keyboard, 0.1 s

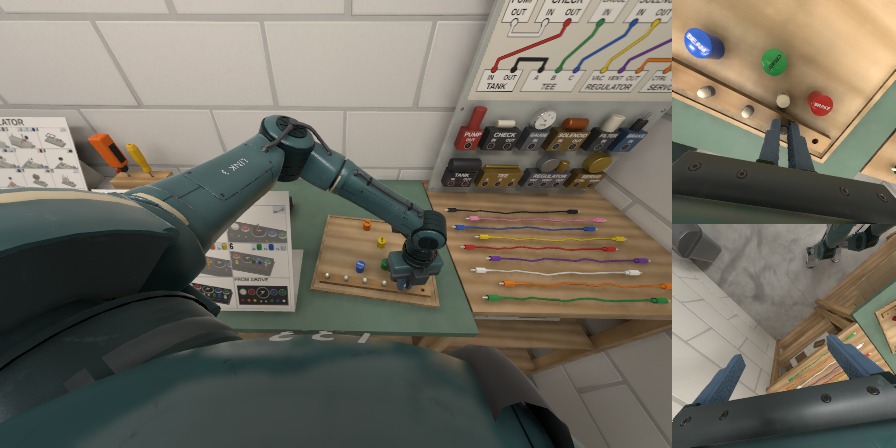R 553 129 -81, 0 100 0, -86 0 52, 110. L 175 538 289, -1 100 0, 99 1 12, 11. Base. Head 31 47. Camera 574, 0 73 68, 100 0 0

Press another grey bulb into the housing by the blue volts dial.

L> r6 x11
